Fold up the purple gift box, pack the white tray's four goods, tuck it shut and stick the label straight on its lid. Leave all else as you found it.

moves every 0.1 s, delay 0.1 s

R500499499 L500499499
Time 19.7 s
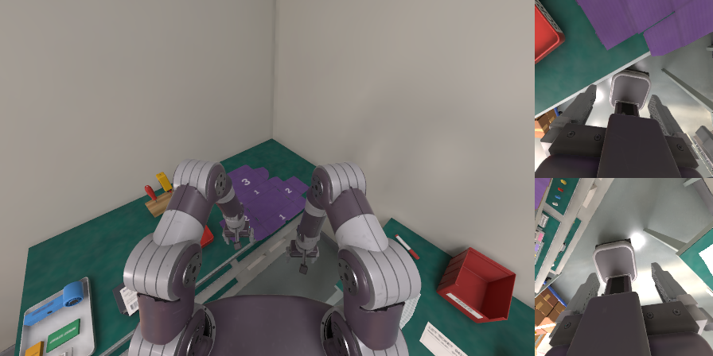C545 R533695319500600499600500499094e535568309 L469690338500600499600500499094e464568312 E501544

R510492504 L515493493501509501500
R527481512 L537485483503523502500
R539472517 L554478476504533504500
R543470517 L560476474504536504500
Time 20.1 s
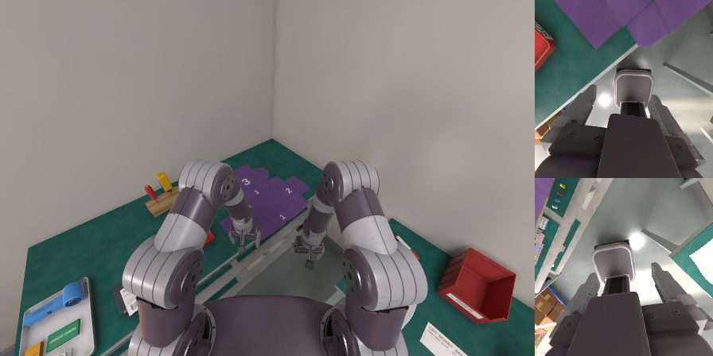C545 R541690322500600499600500499094e541565308 L479686333498600502598503478094e470566308 E501544

R543470518 L560476474504536504500
R541471519 L557477474504536503500
R541470520 L558477474503537503500
R541470519 L558477474503537503500
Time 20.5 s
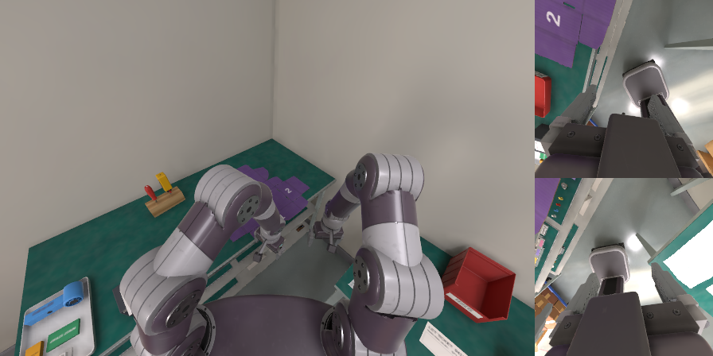C545 R557678331499600499600501499094e552557303 L502676324494599511574512433094e483559294 E501544

R542469519501500499500 L559477473503536503500
R542470519 L559476474504536503500
R541470518 L558477474504536503500
R539471518 L557477474503536503500
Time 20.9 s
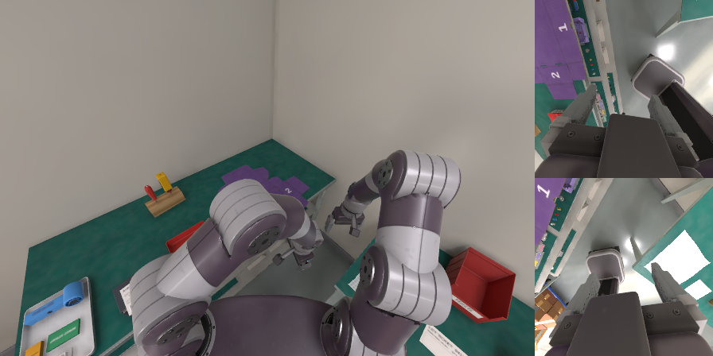C545 R574666339499600500600501499094e560553298 L526667314497598519530519407094e492556281 E501544

R529477514 L543483480502527503500
R514488507 L521491490501513501500
hold
L499499499500501499500
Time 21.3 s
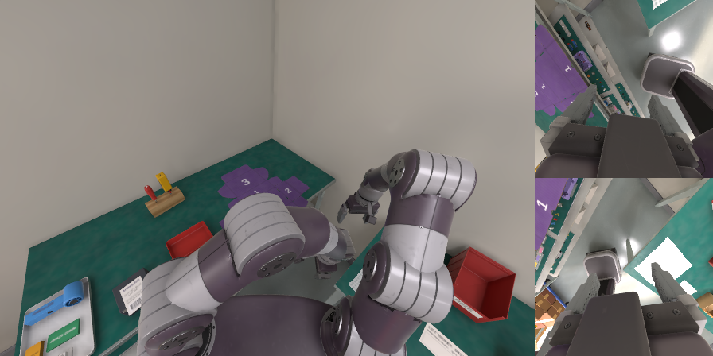C545 R584659344499600500600501499094e564553297 L541661308499597523499523403094e497556275 E501544

hold
hold
hold
hold
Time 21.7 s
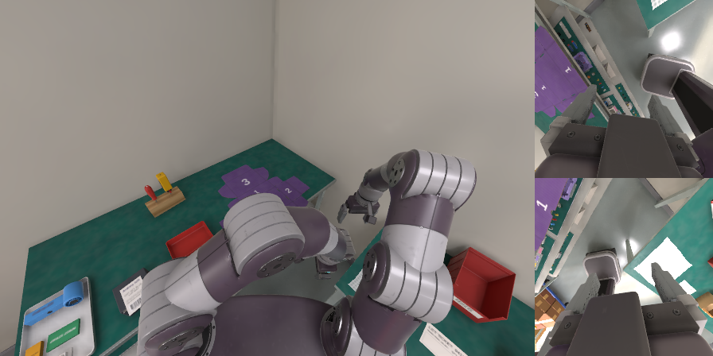C545 R584659344499600500600501499094e565553297 L541661308500597523499523403094e497556275 E501544

hold
R498498498 L498498499
R498498498 L498498498
hold
hold
